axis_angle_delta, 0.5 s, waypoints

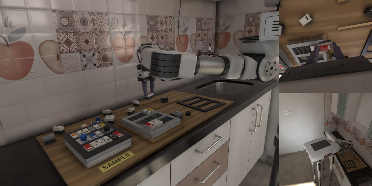R 714 -6 954, 0 0 -100, -20 -98 0, 44. Base. Camera 223 790 1219, 55 -79 -27, -83 -55 -7

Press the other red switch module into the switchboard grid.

position: -8.0 4.5 0.1; rotation: -0.01 0.01 -1.00 49.9; gripper: 3.0
base: 0.0 0.0 0.0
